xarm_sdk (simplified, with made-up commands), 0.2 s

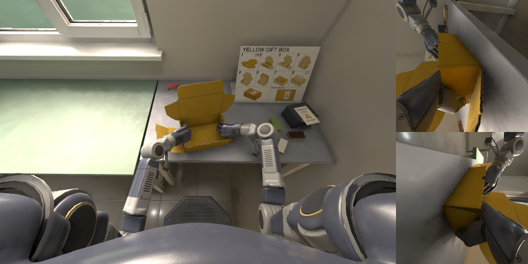R 506 -137 27, 73 14 -67, -19 98 0, 5, tips 14 37 123, 21 56 124, 4 57 125, -13 57 121, -28 57 109. L 477 81 27, 76 13 -64, -18 98 -2, 2, tips 9 -38 123, 20 -55 126, 4 -55 125, -12 -54 122, -27 -55 108. Base. Head 0 58. Camera 97 2 646, 53 0 -85, 0 -100 0
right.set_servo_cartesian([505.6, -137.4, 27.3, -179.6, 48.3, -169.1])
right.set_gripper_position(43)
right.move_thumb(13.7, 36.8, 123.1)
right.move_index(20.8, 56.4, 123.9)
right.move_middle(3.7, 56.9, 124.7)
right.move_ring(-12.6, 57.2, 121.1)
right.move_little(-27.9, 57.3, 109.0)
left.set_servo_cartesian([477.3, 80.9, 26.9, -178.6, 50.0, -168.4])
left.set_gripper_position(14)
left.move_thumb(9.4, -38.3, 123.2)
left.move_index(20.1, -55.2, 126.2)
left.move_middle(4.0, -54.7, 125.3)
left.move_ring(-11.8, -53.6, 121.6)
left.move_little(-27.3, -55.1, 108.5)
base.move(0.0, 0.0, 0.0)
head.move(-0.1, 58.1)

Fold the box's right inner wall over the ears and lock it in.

right.set_servo_cartesian([507.2, -137.4, 14.1, -180.7, 51.6, -168.0])
right.set_gripper_position(3)
right.move_thumb(16.7, 48.8, 119.1)
right.move_index(20.8, 54.4, 122.9)
right.move_middle(3.9, 53.0, 123.4)
right.move_ring(-12.6, 56.3, 121.2)
right.move_little(-27.4, 56.8, 109.1)
left.set_servo_cartesian([465.5, 78.6, 36.7, -178.7, 50.0, -168.5])
left.set_gripper_position(98)
left.move_thumb(10.4, -33.3, 123.2)
left.move_index(19.1, -62.2, 126.2)
left.move_middle(4.0, -60.7, 125.3)
left.move_ring(-11.8, -60.6, 121.6)
left.move_little(-27.3, -62.1, 108.5)
base.move(0.2, 0.0, 0.0)
